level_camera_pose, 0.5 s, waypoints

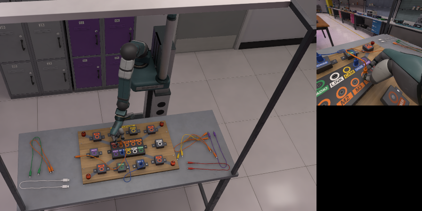R -57 1782 1157, 36 84 -40, -76 2 -65, 7, tips 15 33 124, 15 66 126, 7 44 65. Base. Camera 1846, 8 77 63, 100 -10 0
R486946539536584460424502435007t500500500i500500500m500500500 B500500500

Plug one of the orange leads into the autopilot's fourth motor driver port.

R486944538537584460424502434004t500501500i501495500m500499510 B500500499
